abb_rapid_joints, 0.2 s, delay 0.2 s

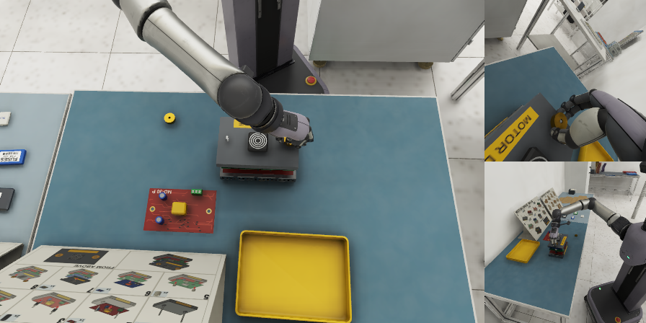R joints 140 71 38 97 -50 -58 -48, 482 -268 123, -1 -2 -100, 53 85 -2, 19, tips 11 24 104, 20 56 105, 5 55 105, -8 36 47. Torso joints 622. Base. Camera 717 -472 775, -34 13 -93, 47 88 -5
MoveAbsJ [139.6,71.1,38.3,96.8,-50.1,-58.4,-48.5], vmax, fine, tool0;
g_MoveTo 19.2;
Set_thumb [11.4,23.5,104.1];
Set_index [20.4,55.6,105.2];
Set_middle [4.8,55.0,105.2];
Set_ring [-8.3,35.5,47.2];
Set_torso [622.3];
Set_base [0.0,0.0,0.0];

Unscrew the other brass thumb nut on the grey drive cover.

MoveAbsJ [119.6,52.8,49.8,69.8,-32.4,-92.4,-106.9], vmax, fine, tool0;
g_MoveTo 4.2;
Set_thumb [15.2,39.4,99.1];
Set_index [18.9,46.0,102.4];
Set_middle [4.8,47.4,102.4];
Set_ring [-8.3,36.5,46.3];
Set_base [-0.1,-0.1,0.0];
